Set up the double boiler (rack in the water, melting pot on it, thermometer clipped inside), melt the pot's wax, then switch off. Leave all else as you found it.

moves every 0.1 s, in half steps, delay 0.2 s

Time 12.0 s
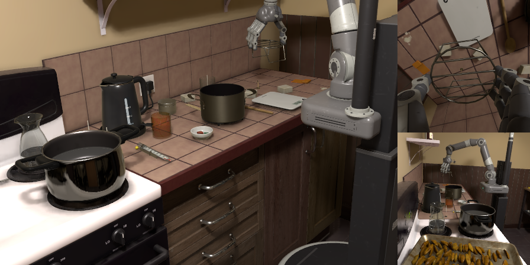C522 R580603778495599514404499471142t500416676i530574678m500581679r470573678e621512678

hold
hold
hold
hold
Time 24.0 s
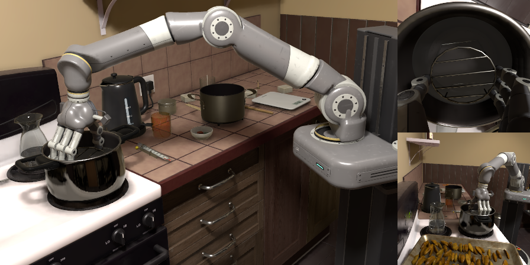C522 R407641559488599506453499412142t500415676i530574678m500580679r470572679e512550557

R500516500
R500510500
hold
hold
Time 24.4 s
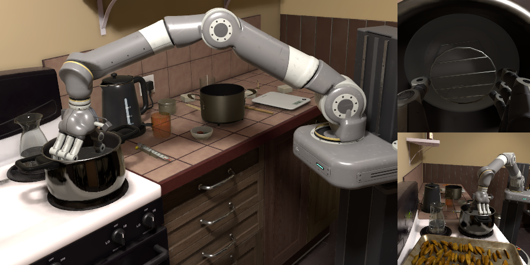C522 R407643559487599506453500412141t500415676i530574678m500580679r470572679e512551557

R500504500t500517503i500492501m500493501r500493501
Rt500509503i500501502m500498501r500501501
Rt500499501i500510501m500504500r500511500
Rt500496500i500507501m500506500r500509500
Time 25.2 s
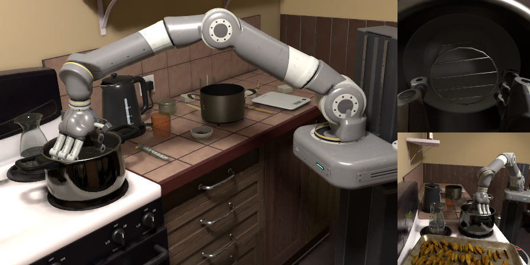C522 R407644559488599506453499412152t500411676i530586678m500588678r470586678e512551557

hold
Rt500500501
Rt500500501
hold
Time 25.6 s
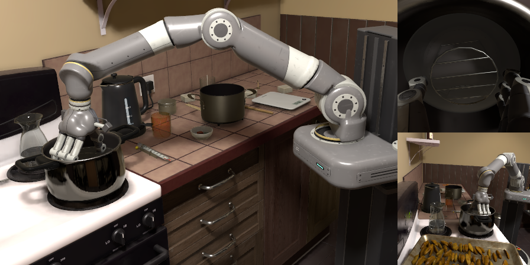C522 R407644559487599506453499412152t500410676i530587678m500587678r470587678e512551557

Rt500501500
R500494500t500498500i500503500m500503500r500503500
R500482500
R502468502
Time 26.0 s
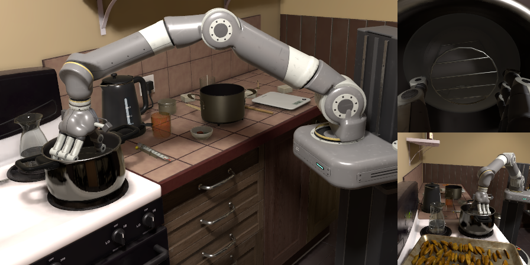C522 R407643559488599506453499412152t500411676i530587678m500587678r470587678e512551557

R502458500
R500440500r500503499
R498416498
R502402502500504502500t500508500i500492500m500491500r500496498
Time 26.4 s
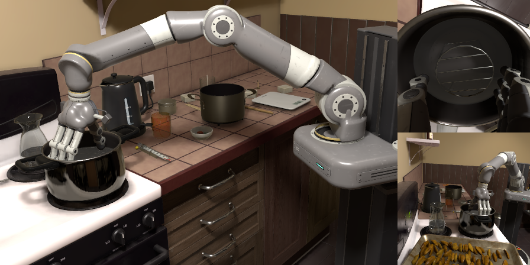C522 R408634559488599506453500412152t500408676i530590678m500590678r470586680e513548557

R512404508503512504500t500512500i500488500m500488500r500494498
R526424522505520505500i500489500m500489500r500491499
R538450532508528509500t500509499i500489499m500489499r500490499
R543468537510532511500t500507500i500489500m500489500r500489500
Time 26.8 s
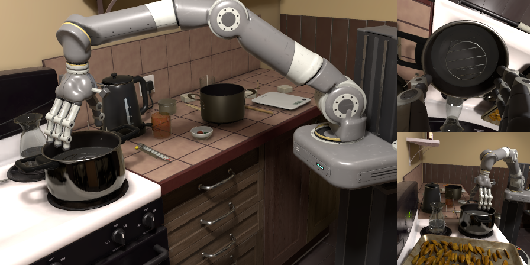C522 R411613563485598510444500417135t500420676i530577678m500577678r470577678e519541556

R543474537512534508500t500507500i500489500m500489500r500489500
R543476537512534508500t500507500i500488500m500488500r500488500
R541476542510534511500t500507499i500488500m500488500r500489500
R544474545510532511500t500508499i500488500m500488500r500489500
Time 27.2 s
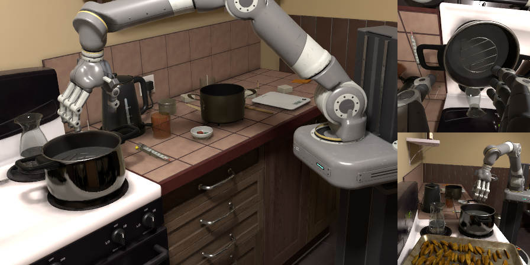C522 R421608571481596523424501435112t500428677i530563678m500563678r470563678e530530553

R544474547510532509500t500508499i500488500m500488500r500488500
R545476551510534511500t500509500i500488500m500488500r500488500
R546478555510534511500t500510500i500488500m500488500r500488500
R549476561510532511500t500511500i500488500m500488500r500488500
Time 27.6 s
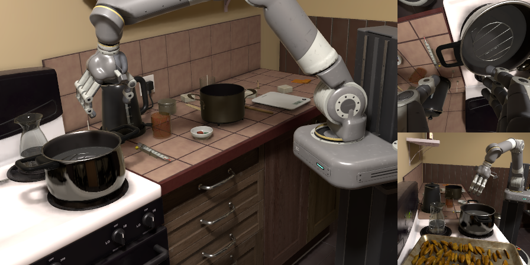C522 R429603581480593532412498453092t500435676i530551678m500551678r470551678e540522552

R547476561510532511500t500511500i500488500m500488500r500488500
R545478565508534511500t500511500i500488500m500488500r500488500
R548480569508534511500t500512500i500495500m500495500r500490500
R548480571508532511500t500512500i500495500m500495500r500495500
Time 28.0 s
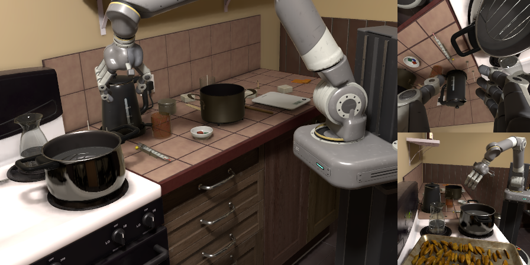C522 R440598595482588543403491477067t500447676i530537678m500537678r470538678e548517552

R548478571508532513500t500512500i500496500m500496500r500496500
R548480569508534513500t500512500
R549486565508534511500t500501500i500499500m500499500
R551492562508534511500t500505499i500496499m500496499r500496499
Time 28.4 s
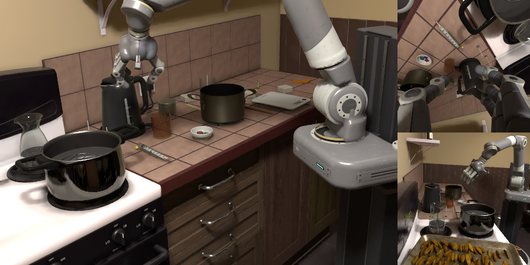C522 R451593611485584552402482501048t500460676i530531678m500531678r470531678e555514553

R553496560506534513500t500505500i500499500m500499500r500499500
R556502556504532513500t500507499i500497499m500497499r500498499
R557508551504532512500t500502500i500501500m500501500r500502500
R558514545504534512500t500502500i500499500m500499500r500499500
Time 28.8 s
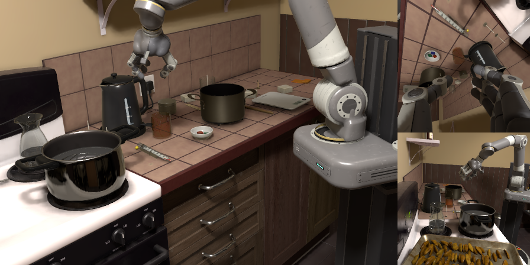C522 R464592626492580559408471527040t500466675i530529678m500529678r470529678e560512554

R558520541502534514500i500502501m500502501r500502501
R559526539502534514500
R563530538502534514500i500501500r500501500
R561532535500532514500
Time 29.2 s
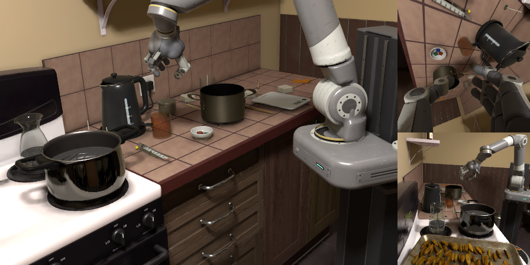C522 R476596634499579561420462547040t500467676i530530678m500530678r470530678e563511555

R561534535501532516500
R561534536501532516500
R560532541503532518500
R556530543503530518500
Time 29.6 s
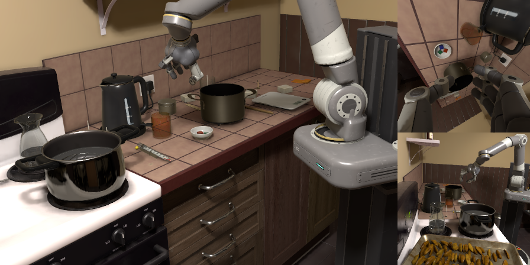C522 R491605643505579562442452566040t500467676i530530678m500530678r470530678e566510557

R556530545503530520500
R555528548504528522500
R553528550504528522500
R553526552504528522500
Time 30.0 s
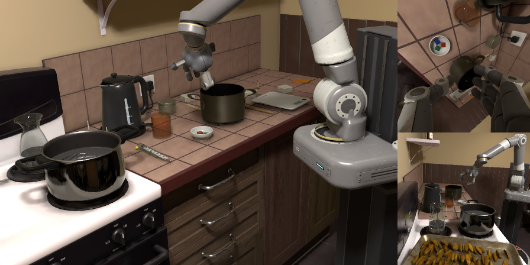C522 R502611652507578562463444574040t500467676i530530678m500530678r470530678e568510559

R550526555506526523500
R548524555506526523500
R545524551506526521500
R540520544505522519500
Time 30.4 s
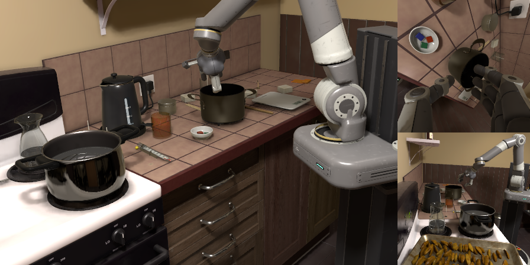C522 R513616664506577563490437577040t500467676i530530678m500530678r470530678e567510561

R528514534505514515500
R517508519503508508500
R507504507
hold
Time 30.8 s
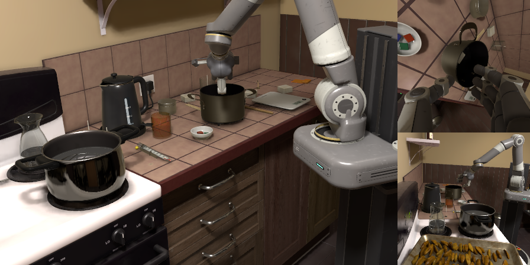C522 R520620672506576565507435575040t500467676i530530678m500530678r470530678e564511563

R500500500500500500500
hold
hold
hold
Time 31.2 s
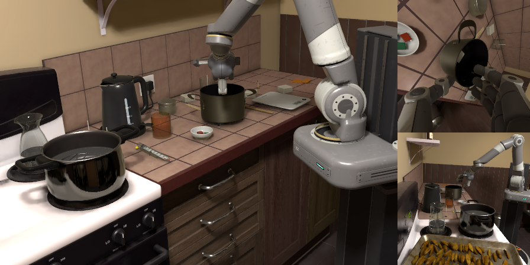C522 R520620672506576565507435575040t500467676i530530678m500530678r470530678e564511563

R496516503e489504508
R493532505t500503500i500497500m500497500r500497500
R491546510t500505499m500496499
R491552508t500502500m500497500
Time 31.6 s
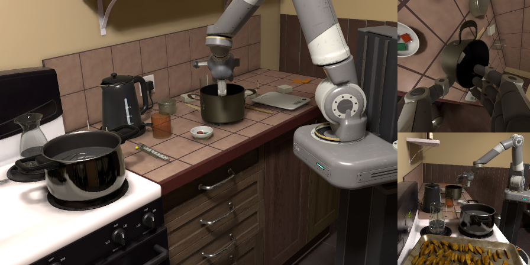C522 R519624673506576565507435575040t500467676i530530678m500530678r470530678e561512564

R495546505t500506499i500497499m500496499r500497499
R498538502500500502500t500512496i500494498m500493498r500494498
R500532502t500500501i500500501m500501500r500501500
R500528500i500502501r500502501
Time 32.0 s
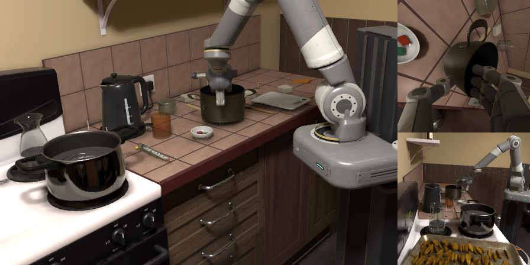C522 R518635674506576565507435575025t500476674i530525677m500524677r470525677e551516565

R500518498m500504501
hold
hold
Rt500504500m500496500r500496500
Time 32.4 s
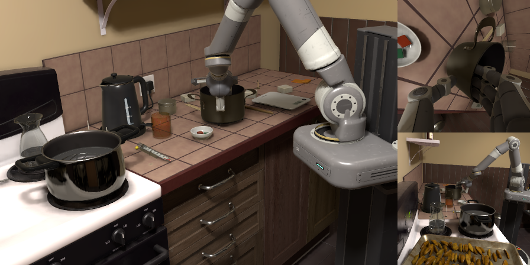C522 R518638674506576565507435575033t500471676i530528678m500527678r470528678e548518565

Rt500505500r500495500
Rt500505500m500496500r500495500
Rt500505500m500496500r500500499
Rt500505500m500496501r500501500
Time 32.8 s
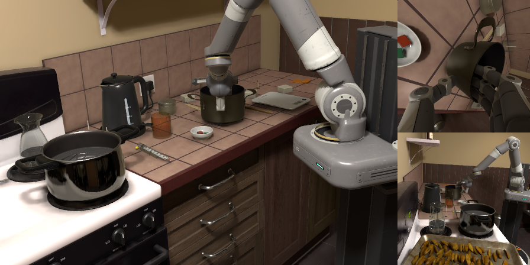C522 R518638674506576565507435575026t500475676i530528678m500524678r470526679e548518565

Rt500505500m500496501
Rt500505500m500495500
Rt500505500m500494500
Rt500505500m500494500
